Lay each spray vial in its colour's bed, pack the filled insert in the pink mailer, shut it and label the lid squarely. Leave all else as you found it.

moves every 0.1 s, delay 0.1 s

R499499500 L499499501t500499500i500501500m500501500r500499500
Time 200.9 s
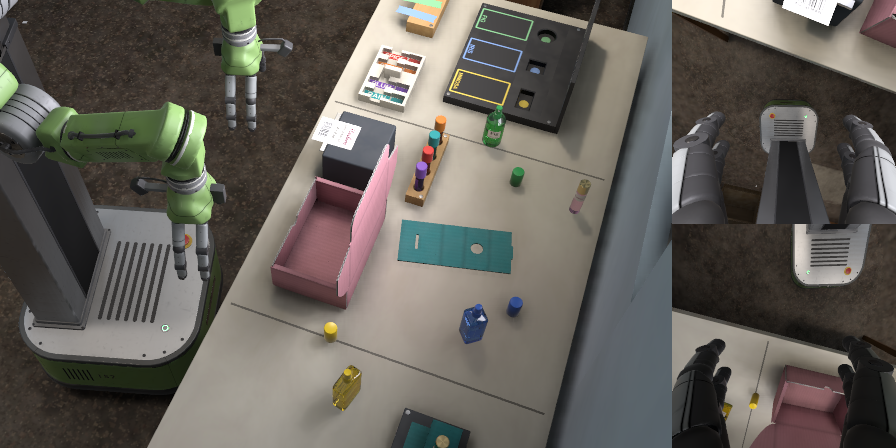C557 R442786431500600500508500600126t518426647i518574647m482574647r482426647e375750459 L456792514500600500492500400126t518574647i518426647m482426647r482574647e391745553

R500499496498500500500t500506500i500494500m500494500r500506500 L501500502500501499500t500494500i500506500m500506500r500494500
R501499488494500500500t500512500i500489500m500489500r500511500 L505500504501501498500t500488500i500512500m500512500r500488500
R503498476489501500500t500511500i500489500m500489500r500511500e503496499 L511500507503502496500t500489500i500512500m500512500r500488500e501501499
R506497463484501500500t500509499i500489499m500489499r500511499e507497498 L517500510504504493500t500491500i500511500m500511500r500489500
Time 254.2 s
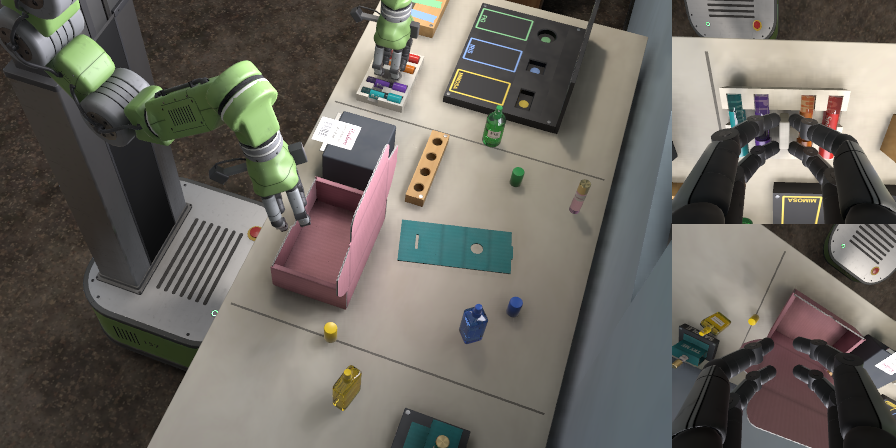C557 R480770431523597491483513598020t518482647i518518647m482518647r482482647e410751470 L526815553500600500536500593007t518512646i518488646m482489647r482512646e450750565

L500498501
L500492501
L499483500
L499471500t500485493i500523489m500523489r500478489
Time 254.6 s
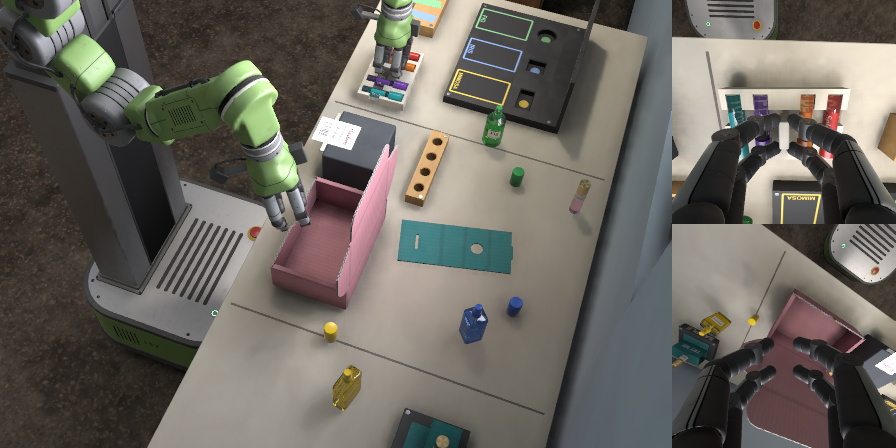C557 R480770431523597491483513598020t518482647i518518647m482518647r482482647e410751470 L527814554500600500536500593006t519510646i518489646m482490646r482511646e450750565

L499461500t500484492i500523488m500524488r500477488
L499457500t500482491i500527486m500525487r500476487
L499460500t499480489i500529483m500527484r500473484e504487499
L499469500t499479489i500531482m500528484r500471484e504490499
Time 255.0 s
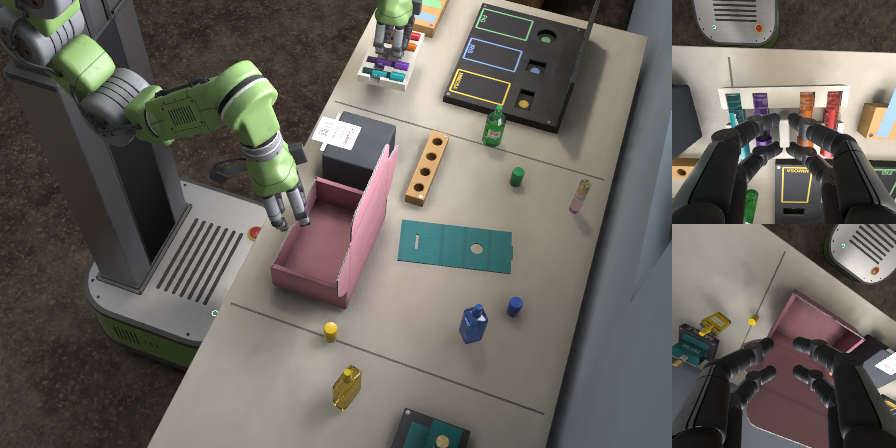C557 R480770431523597491483513598020t518482647i518518647m482518647r482482647e410751470 L526798553501600500536500593006t519511646i518489646m482492646r482510646e450745565

L500479500e504492499
L499489500r500472484e502495500
Le501498500
hold
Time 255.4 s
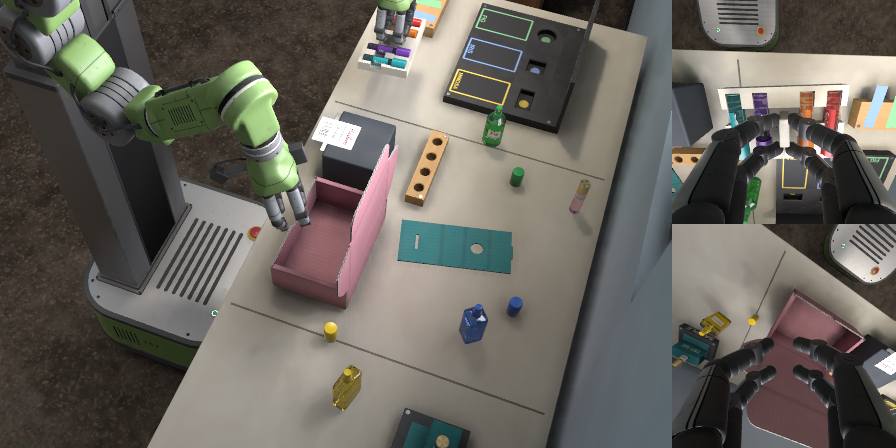C557 R480770431523597491483513598020t518482647i518518647m482518647r482482647e410751470 L526791553500600500536500593006t519510646i518489646m482492646r482510645e451742565

hold
B498497500
B490488499
B480475498
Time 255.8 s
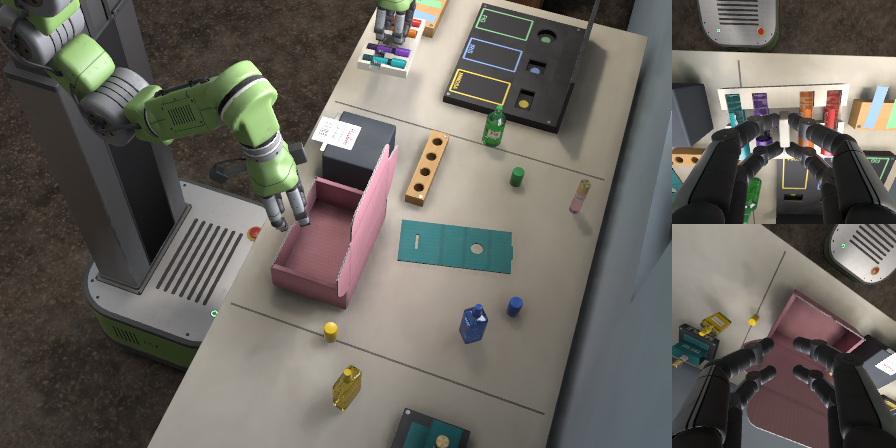C557 R479770431522597491483513598020t518482647i518518647m482518647r482482647e410751469 L526791553500600500536500593006t519510646i518489646m482492646r482510645e451742565

B471464497
B467458496
B467458496
B472463496
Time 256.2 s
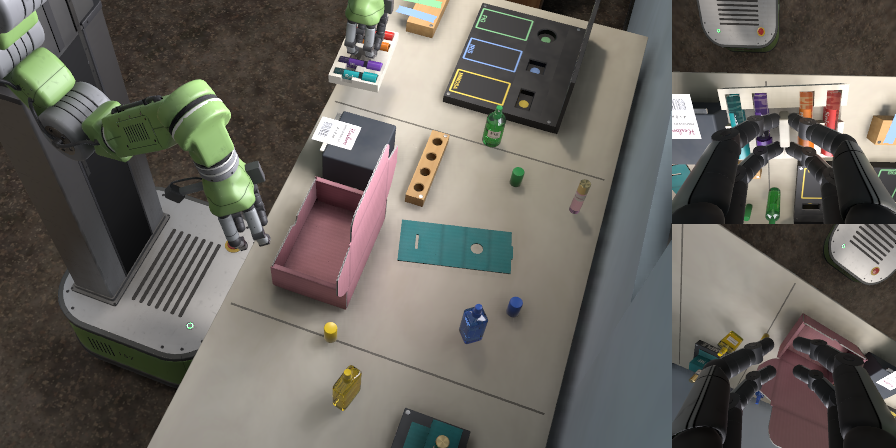C557 R461769420523597491484513598020t518482647i518518647m482518647r482482647e394751461 L509791542501600500537500593006t519510646i518489646m482492646r482510645e436742556

B480474497
hold
Lt498479488i501531481m501526484r501473484
L507503505
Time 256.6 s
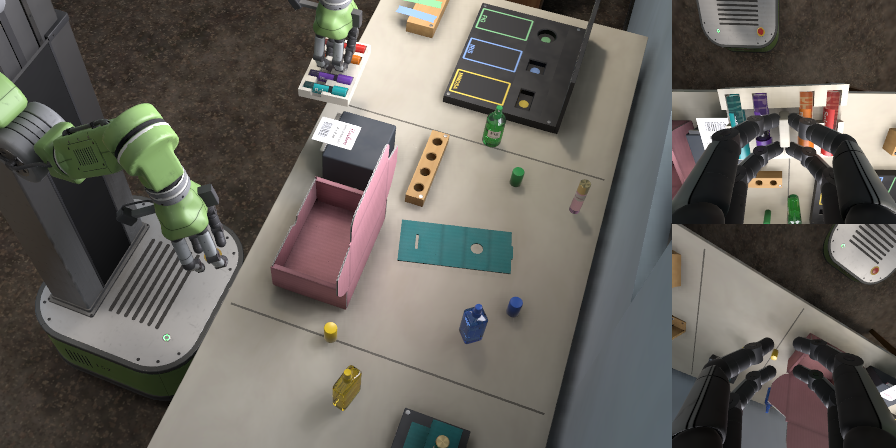C557 R449769413523597491485512598020t518482647i518518647m482518647r482482647e382751453 L498790534501600500538499593006t519510646i518489646m482492645r482510645e425742548

hold
hold
Li501531481m501526485r501473484
hold
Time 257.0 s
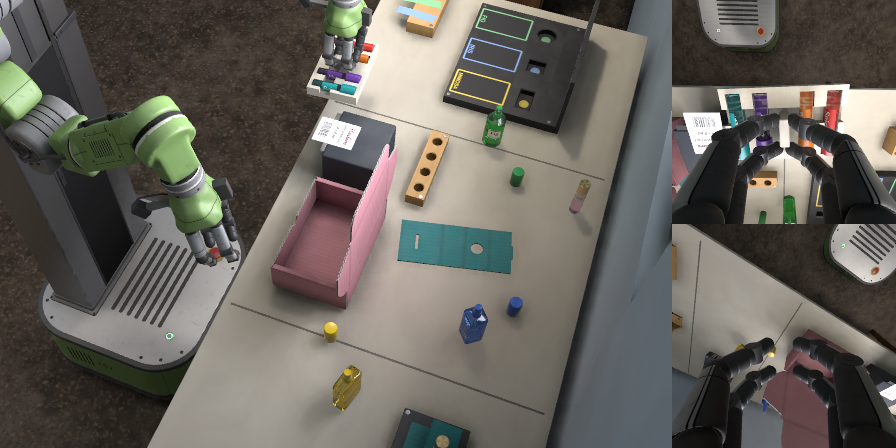C557 R453770415522597491484513598020t518482647i518518647m482518647r482482647e383751454 L501791536500600499538501593005t519510646i518489646m482492645r482510645e425742549

hold
hold
hold
hold
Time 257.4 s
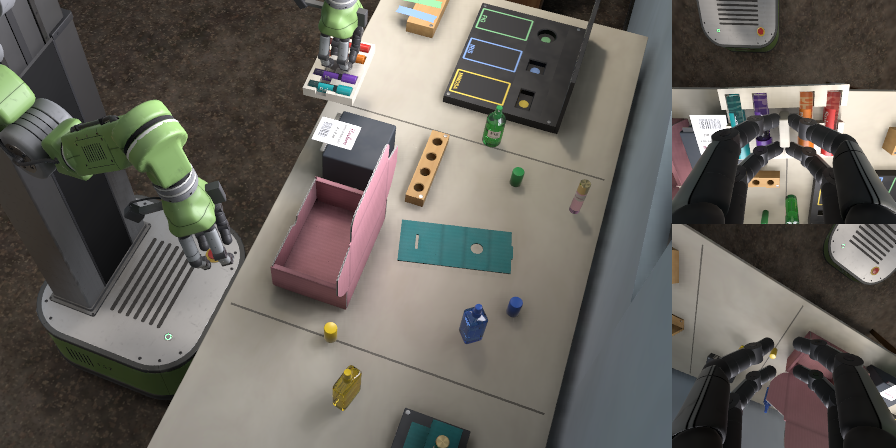C557 R451770414523597491484513598020t518482647i518518647m482518647r482482647e383751454 L500791535500600500538500593005t519510646i518489646m482492645r482510645e425742549

L498499493
L496498484
L496499472
L496499462
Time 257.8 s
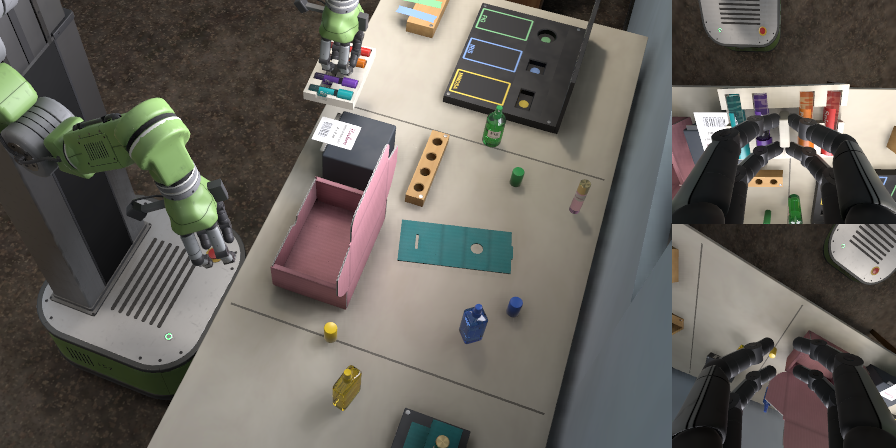C557 R451769414522597491484513598020t518482647i518518647m482518647r482482647e383751454 L500791532500600500538500593005t519510646i518489646m482492645r482510645e425742548

L496500451i501532481m501526486r501473485
L496500444i501532481m501526486r501473485
L496500441i501532481m501526486r501473485
L495500440i501532481m501526486r501473485
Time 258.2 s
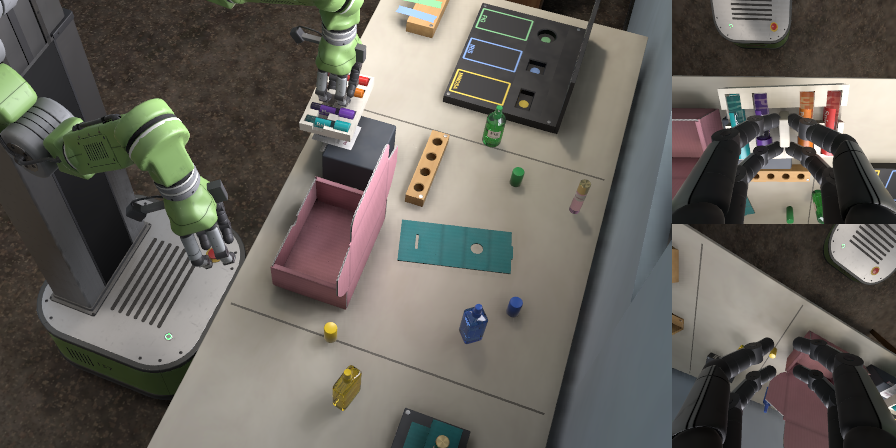C557 R452770414522597491484513598020t518482647i518518647m482518647r482482647e383751454 L499791511500600500538499593005t519510646i518489646m482492646r482510645e428740544

L494500440i501532481m501525486r501473485
L495499440i501532481m501525486r501473485
L495499439i501532481m501525486r501473485
L495499440i501532481m501525486r501473485
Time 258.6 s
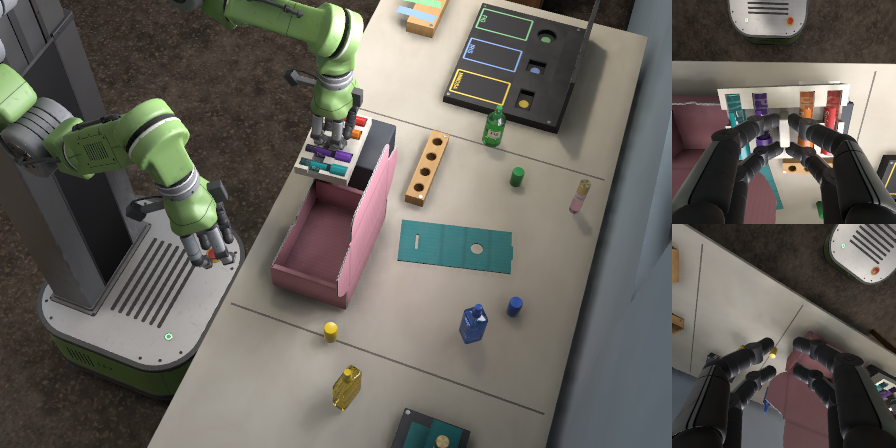C557 R451769414522597491484513598020t518482647i518518647m482518647r482482647e383751454 L497792485500600501538499593005t519510646i518489646m482492646r482510645e435738533

L495499441499499500500i501532481m501525486r501473485
L495499443i501532481m501525486r501473485
L496499449i501532481m501525486r501473485
L497499458i501532481m501525486r501473485
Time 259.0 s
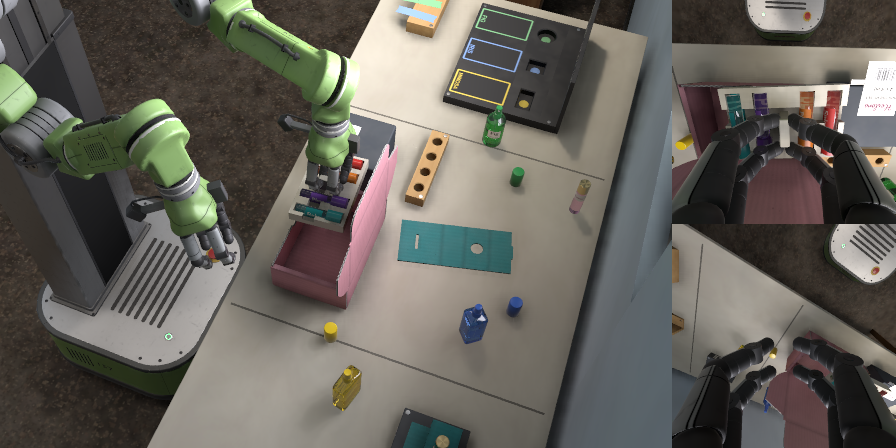C557 R451770414522597491484513598020t518482647i518518647m482518647r482482647e383751454 L495792461500600501537499593005t519510646i518489646m482492646r482510645e441733519

L498499471i501532481m501525486r501473485
L498499482i501532481m501525486r501473485
L499499492i501532481m501525486r501473485
Li501532481m502525486r501473485
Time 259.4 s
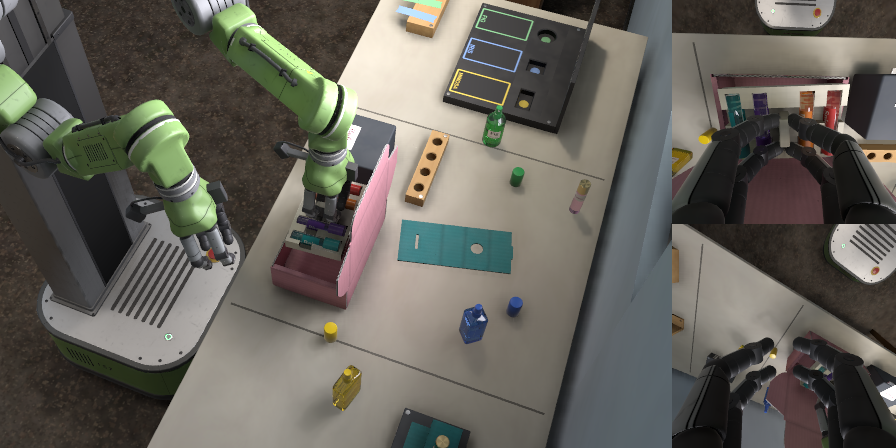C557 R451770414523597491484513598020t518482647i518518647m482518647r482482647e382751454 L494792449500600500537500593005t519510646i518489646m482492646r482510645e445729509

Li501532481m502525486r502473485
Li501532481m502525486r502473485
L500499501i501532481m502525486r502473485
L502504499500502500500i501532480m502525486r502473485
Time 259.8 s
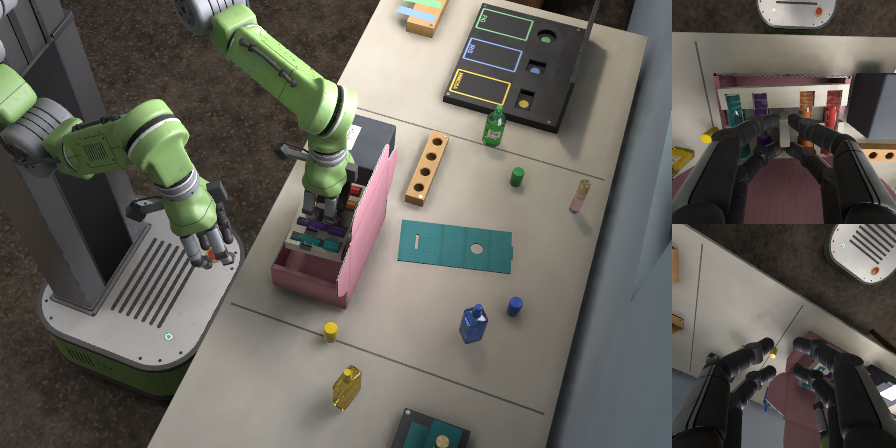C557 R451770414522597491484513598020t518482647i518518647m482518647r482482647e382751454 L494792449500600500537500593005t519510646i518489646m482492646r482510645e445729509

L504511497500504500500i502532480m502525486r502473485
L505519496500504500500i502532480m502525486r502473485
L505526497500503500500i502532480m502525486r502473485
L503529498499502500500i502532481m502525486r502473485
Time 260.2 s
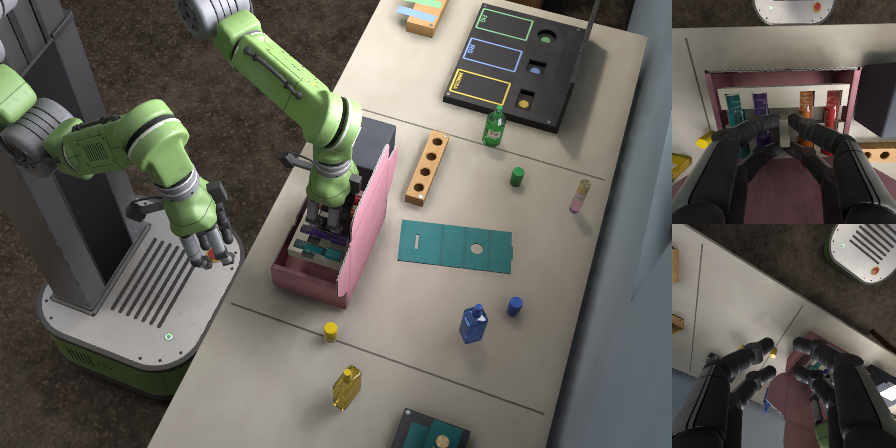C557 R451770414523597491484513598020t518482647i518518647m482518647r482482647e382751454 L496799447500600500541500591005t519510646i518489646m482492646r482510645e446730507

L502529500i502532481m502525486r502473485
L501525501i502532480m502525486r502473485
L500520501i502532480m502525486r502473485
L499516501i502532480m502525486r502473485
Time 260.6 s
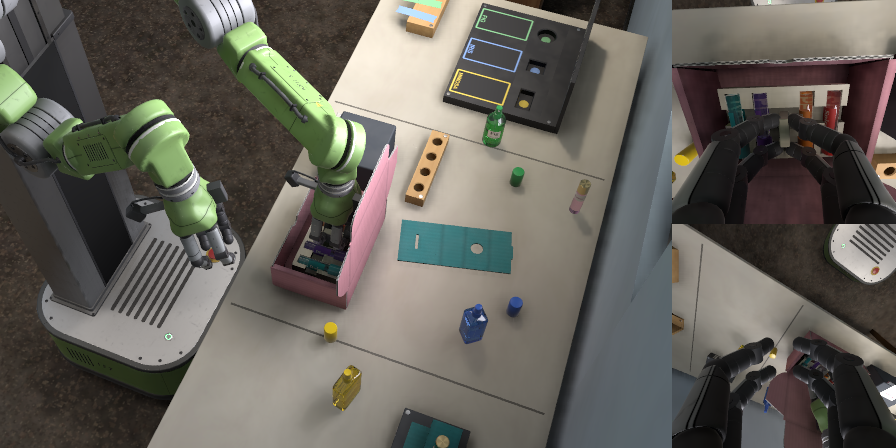C557 R451770414523597491484513598020t518482647i518518647m482518647r482482647e382751454 L497810447499600500542500591005t519510646i518489646m482492646r482510645e448733505

L499511501i502532480m502525486r502473485
L499506501i502532481m502525486r502473485
Li502532480m502525486r502473485
Li502532481m502525486r502473485
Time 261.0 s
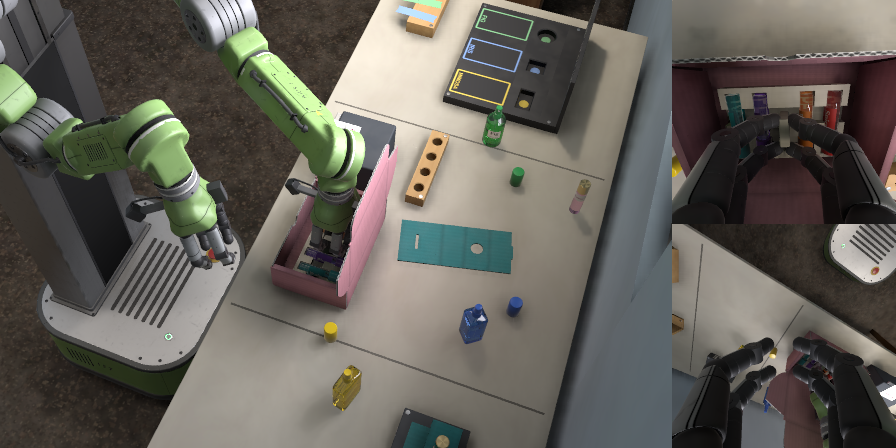C557 R451770414522597491484513598020t518482647i518518647m482518647r482482647e382751454 L497815446500600500542500591005t519510646i518489646m482492646r482510645e449734505

Li502532480m502525486r502473485
Li502532481m502525486r502473485
Li502532481m502525486r502473485
Lt499489495i501517492m501513494r501486494
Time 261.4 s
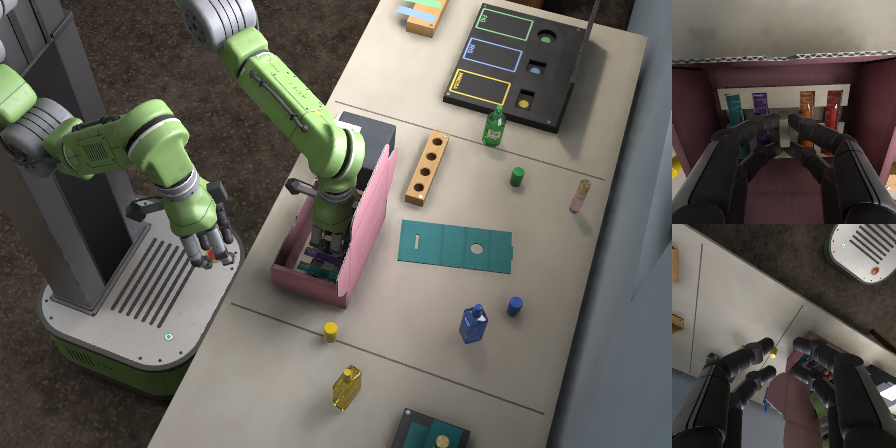C557 R451770414522597491484513598020t518482647i518518647m482518647r482482647e382751454 L497815446500600500542500591005t519510646i518489646m482492646r482510645e449734505

Lt500499500i500501500m500501500r500499500
Lt500501500i500499500m500499500r500501500
Lt500501500i500499500m500499500r500501500
Lt500502499i500499499m500499499r500501499
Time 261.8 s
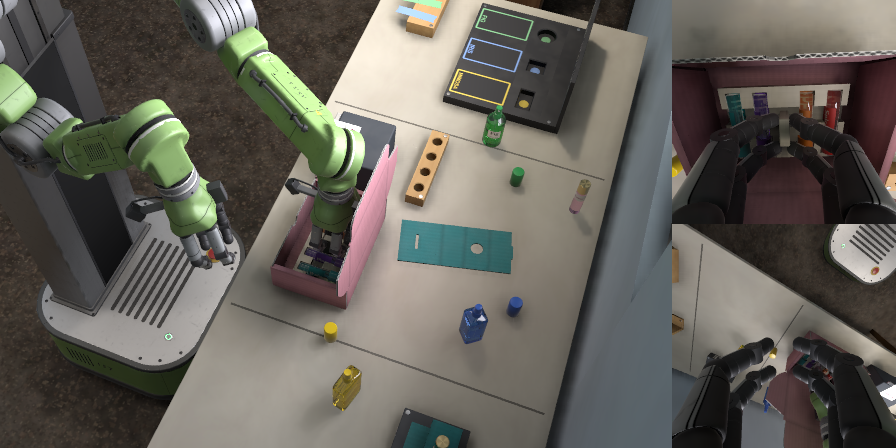C557 R451770414523597491484513598020t518482647i518518647m482518647r482482647e382751454 L497815446500600500542501591009t519512646i518487646m482490647r482512646e449734505

Lt500502499i500498499m500498499r500502499
Lt500505500i500495500m500492500r500505500
Lr500506501
Lt499503501i500497501
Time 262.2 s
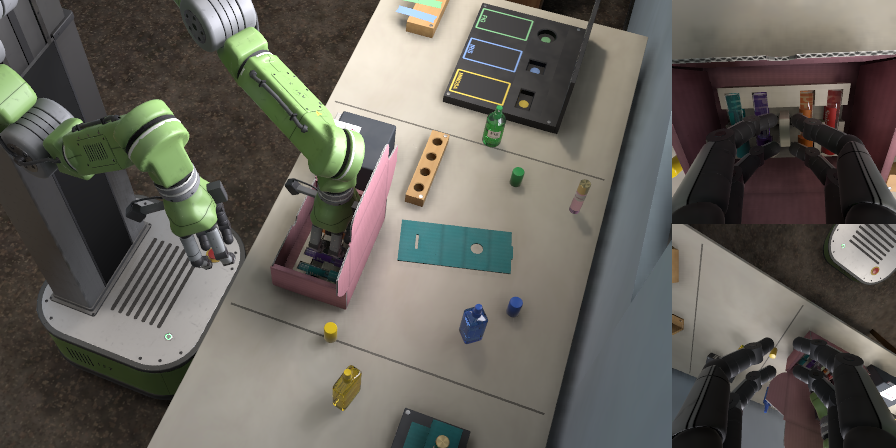C557 R451770414522597491484513598020t518482647i518518647m482518647r482482647e382751454 L497815446500600500542500591016t519516646i518484646m482486646r482515646e449734505

Lr500502501
R501499501500498500500 L499494502e499502501
R504499501501495499500 L498484502e497501503
R508499500502490499500 L496469503500501500500
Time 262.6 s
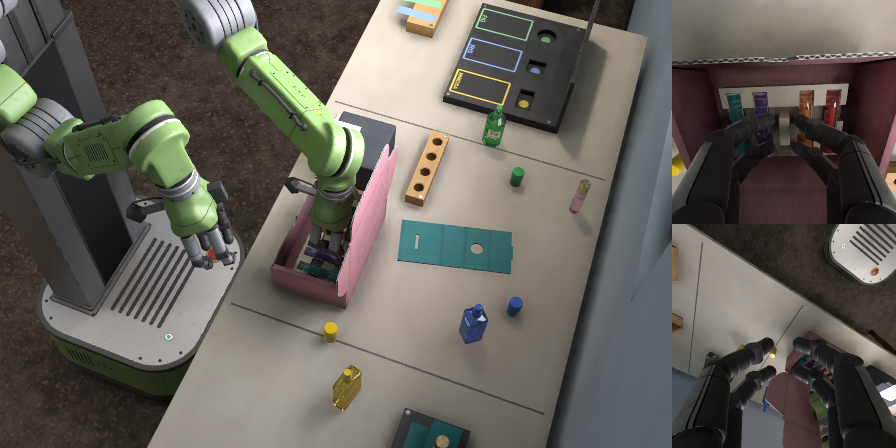C557 R452770414523597492482512598020t518482647i518518647m482518647r482482647e383751454 L497813446500600499542501591020t518518647i518482647m482482646r482518647e449734505

R512499500503486498500 L495452504499502500500
R516499500504481498500 L497445512497510499500
R520499499505476497500 L501447523494522497500
R523498499506474497500 L505458533491532496500
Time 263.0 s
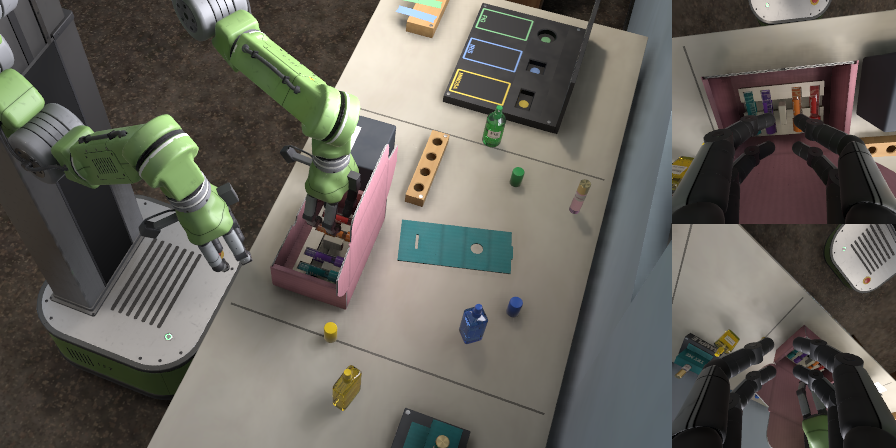C557 R458770414526597503461508592020t518482647i518518647m482518647r482482647e387750450 L495794449501600496551503586020t518518647i518482647m482482646r482518647e445733510

R524499499506473497500 L509469536490537496500
R524499499506473497500 L511477537489539496500
R524499499506473497500 L512480536489540495500
R527499498506474496500 L512481536489540495500
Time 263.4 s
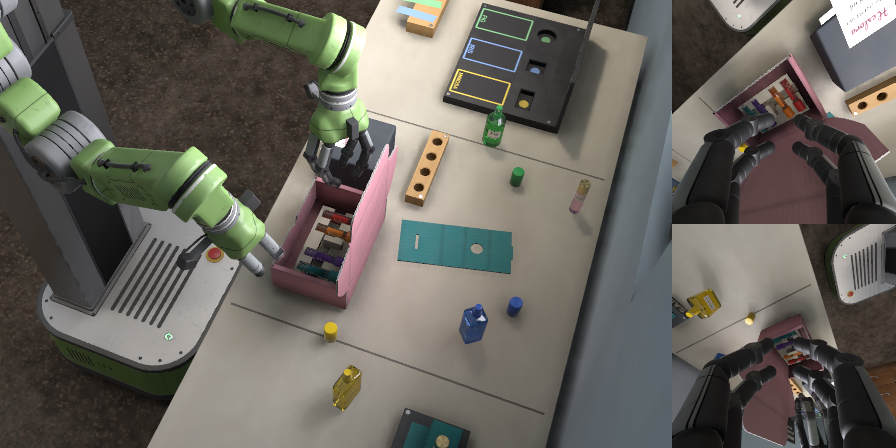C557 R468770413524595522429502570020t518482647i518518647m482518647r482482647e396745442 L499781463502598479588509547020t518518647i518482647m482482646r482518647e441736524

R530500496506474496500 L511481535489539495500
R535502493505477497500 L513481534489539495500
R539503490503484498500 L517482533489539495500
R538504488501491498500 L528487523490533495500
